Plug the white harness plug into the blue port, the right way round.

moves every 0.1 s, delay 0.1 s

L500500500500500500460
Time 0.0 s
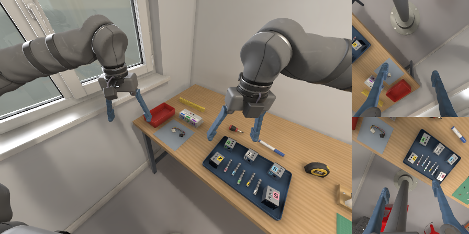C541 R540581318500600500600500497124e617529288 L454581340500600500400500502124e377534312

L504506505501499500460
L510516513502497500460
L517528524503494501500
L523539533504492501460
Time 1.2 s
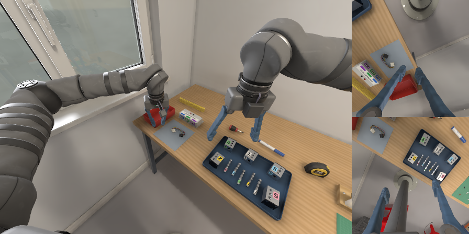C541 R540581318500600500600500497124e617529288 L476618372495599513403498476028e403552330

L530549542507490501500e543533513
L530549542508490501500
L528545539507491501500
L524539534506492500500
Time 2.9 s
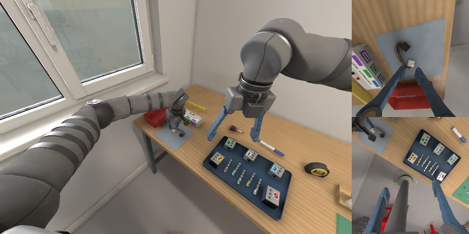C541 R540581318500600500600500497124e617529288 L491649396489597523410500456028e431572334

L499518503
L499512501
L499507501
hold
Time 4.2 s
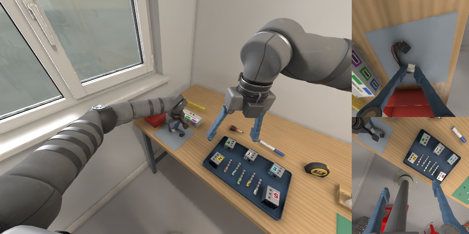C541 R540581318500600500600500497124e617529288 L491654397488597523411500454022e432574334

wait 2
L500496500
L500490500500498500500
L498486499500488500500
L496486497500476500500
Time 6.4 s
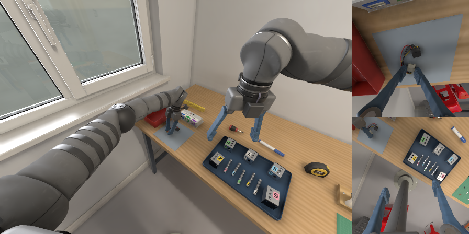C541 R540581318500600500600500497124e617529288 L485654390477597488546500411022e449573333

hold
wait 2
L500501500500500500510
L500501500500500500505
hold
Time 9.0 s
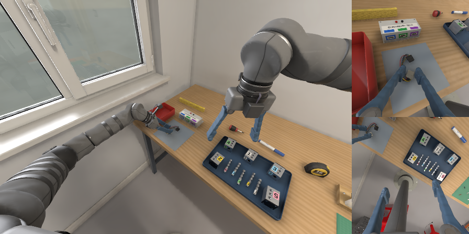C541 R540581318500600500600500497124e617529288 L487649391571567523533497406027e393606306

L498499502511501474500
L499500502509500481500
L500500501506500487500
hold
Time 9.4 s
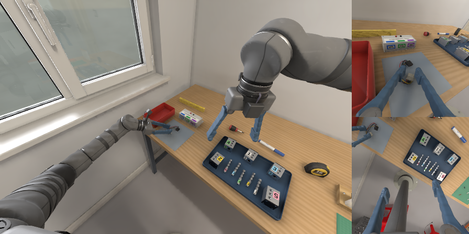C541 R540581318500600500600500497124e617529288 L487649391587542528531500405027e395615298

hold
hold
hold
hold
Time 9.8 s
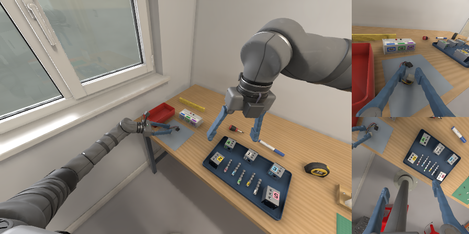C541 R540581318500600500600500497124e617529288 L487649392588538528531500405027e396616297

hold
L499502498500508500500
L498504496500516500500
L497508496500518500500
L498509496500515500500
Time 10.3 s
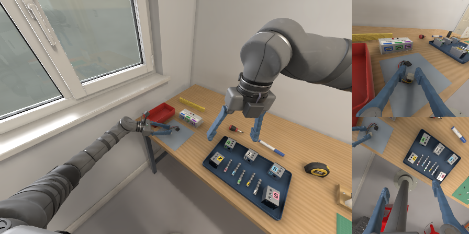C541 R540581318500600500600500497124e617529288 L486650391591538517518500402027e399613302

L499509497500509500500
L499507499
hold
hold
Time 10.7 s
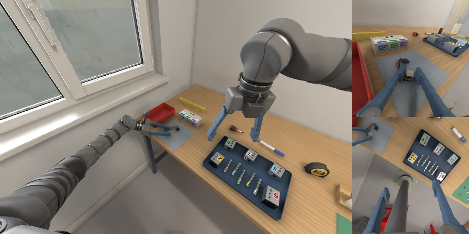C541 R540581317500600500600500497124e617529288 L486652390592537509510501400027e401611306

hold
L499503500499500500488
hold
hold
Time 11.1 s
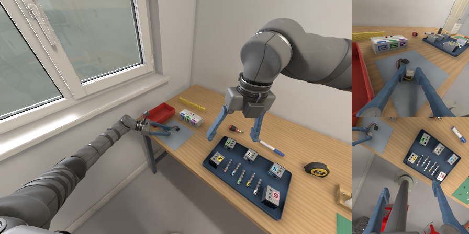C541 R540581318500600500600500497124e617529288 L486652390593537509510500400027e402611306

hold
hold
hold
hold
L500503499
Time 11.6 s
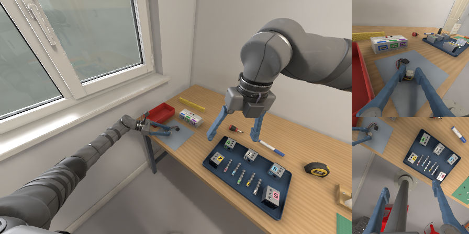C541 R540581318500600500600500497124e617529288 L486652390593537509510501400023e402611306

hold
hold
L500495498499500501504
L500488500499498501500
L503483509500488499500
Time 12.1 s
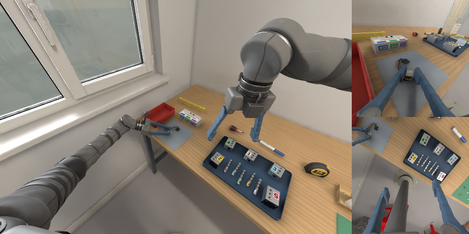C541 R540581318500600500600500497124e617529288 L486651390592538509510500401022e401611306

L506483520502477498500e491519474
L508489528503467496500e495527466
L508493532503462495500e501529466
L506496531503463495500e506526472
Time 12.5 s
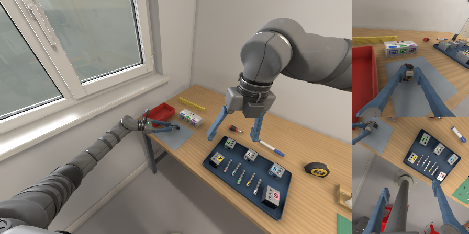C541 R540581318500600500600500497124e617529288 L489647398585535538540501409024e399617297

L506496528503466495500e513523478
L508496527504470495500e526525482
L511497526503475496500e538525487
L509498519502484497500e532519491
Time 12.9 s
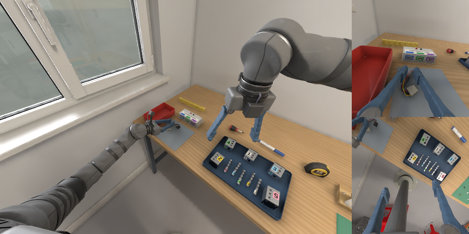C541 R540581318500600500600500497124e617529288 L491646407568530567570501428016e406625291

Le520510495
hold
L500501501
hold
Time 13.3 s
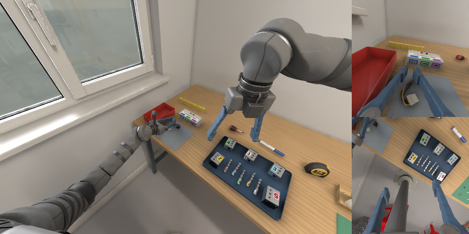C541 R540581318500600500600500497124e617529288 L492646410564529572575500433016e411628290

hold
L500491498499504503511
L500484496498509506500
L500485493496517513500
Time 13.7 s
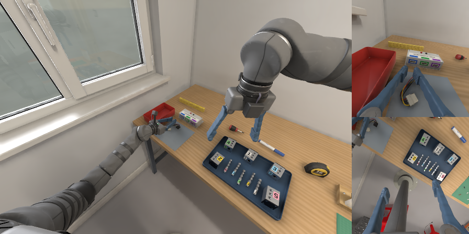C541 R540581318500600500600500497124e617529288 L493644409566531569572502431017e408626292

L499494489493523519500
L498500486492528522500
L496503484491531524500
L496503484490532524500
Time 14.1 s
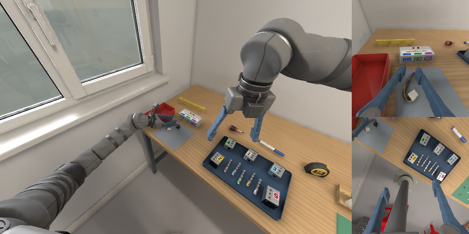C541 R540581317500600500600500497124e617529288 L492643405572552546548510413027e400611305

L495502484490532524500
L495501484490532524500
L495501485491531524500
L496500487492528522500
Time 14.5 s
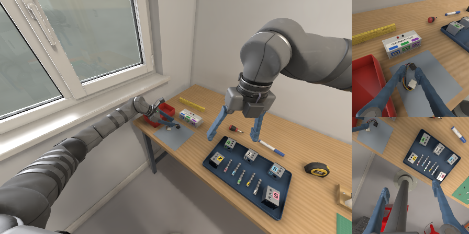C541 R540581318500600500600500497124e617529288 L491644400566574513510508401027e405594320

L496500489493523518500
L496500492495517514500
L497500494496512510500
L498500497498507506500
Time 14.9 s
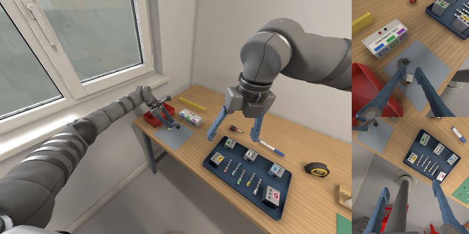C541 R540581318500600500600500497124e617529288 L490644397552585495487502401027e414583328

L499500498498504504500
L500500499
hold
L501499500500500500500
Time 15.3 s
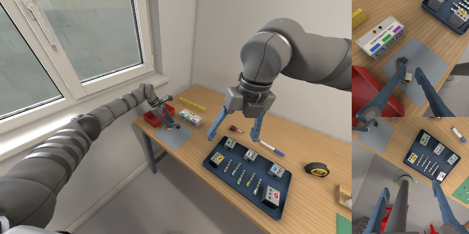C541 R540581318500600500600500497124e617529288 L490644396549587491483500401027e417581330

L500500500
hold
hold
L495511501500499500500
L492521501500498500500
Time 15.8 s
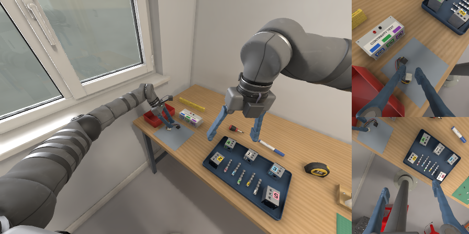C541 R540581318500600500600500497124e617529288 L489645397549587492483500401027e417582329

L491526501
L494524500
L497518500
L499512500
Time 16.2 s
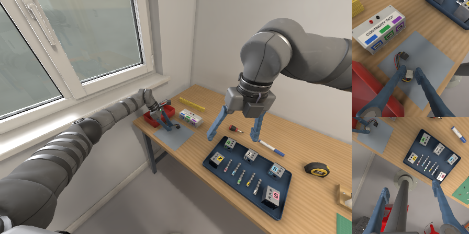C541 R540581318500600500600500497124e617529288 L487653397549587492485500401027e417585328

L499507500
hold
hold
L500503500500499500490
L500503500500499500490
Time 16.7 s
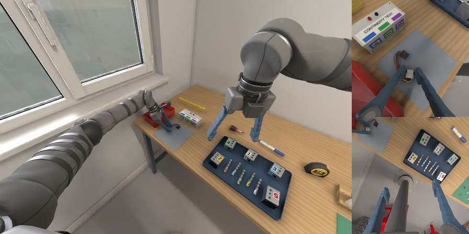C541 R540581318500600500600500497124e617529288 L487654397550586492485500401027e417586328

L500503500500500500490
hold
L500503500500500500491
hold
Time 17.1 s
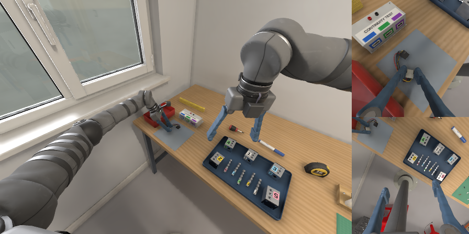C541 R540581318500600500600500497124e617529288 L487654397550586492485500401022e417586328

hold
hold
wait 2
L500497500
L500491499500498501500
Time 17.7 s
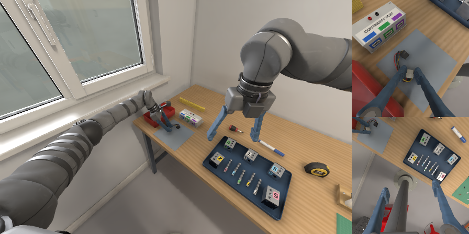C541 R540581318500600500600500497124e617529288 L487654397550586493486500401022e417586328

L501486498500489501500e482505493
L503486495500479500500
L504491493500471499500
L505495492500467499500
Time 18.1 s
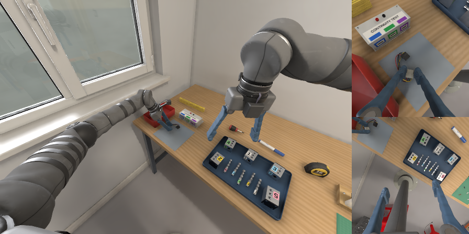C541 R540581318500600500600500497124e617529288 L488650395549587502505500400022e409588324

L505498492500465499500
L505501492500464499500
L504505493500468499500
L504509494501474499500
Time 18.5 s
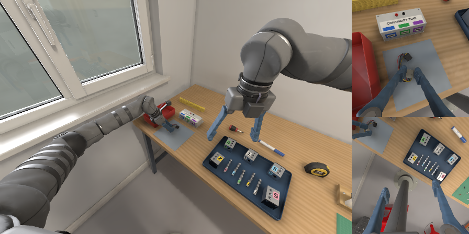C541 R540581318500600500600500497124e617529288 L489650393545587522544500410022e402594319

L502510496500484499500
L501509498
L500506500500497500500
L500505500
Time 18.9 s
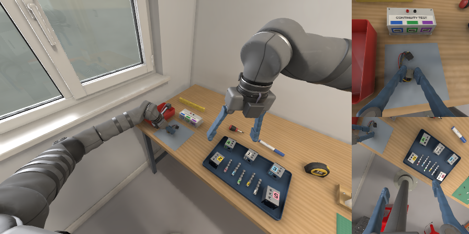C541 R540581318500600500600500497124e617529288 L490653392542586528557500418022e401597317

hold
hold
hold
hold
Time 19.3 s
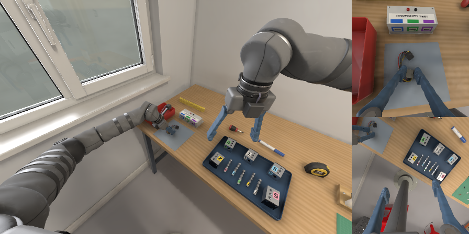C541 R540581318500600500600500497124e617529288 L490654392541586529557500418022e401597316

L500500500500500500510
L500500500500500500505
hold
hold
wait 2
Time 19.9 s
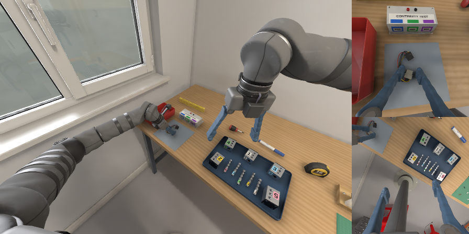C541 R540581318500600500600500497124e617529288 L490654392541586529557500418027e401597316

hold
hold
L500499500501501497500
L500497500504502492500
L499494499509504485500
